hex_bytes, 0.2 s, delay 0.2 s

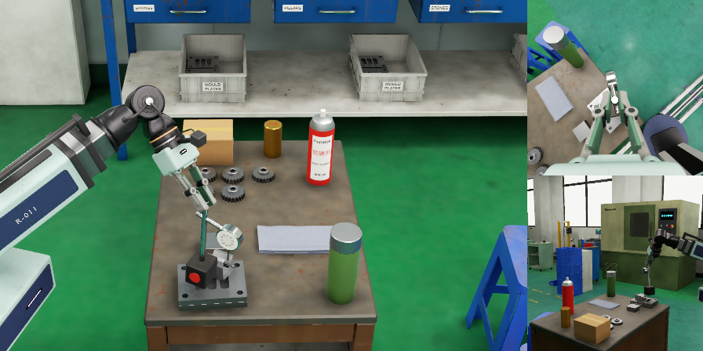R -105 982 1284, 52 77 -37, -58 0 -81, 12. Base. Camera 1263, 1 58 81, 100 -1 0

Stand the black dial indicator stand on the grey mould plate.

7FC801802800800800FFA800800800
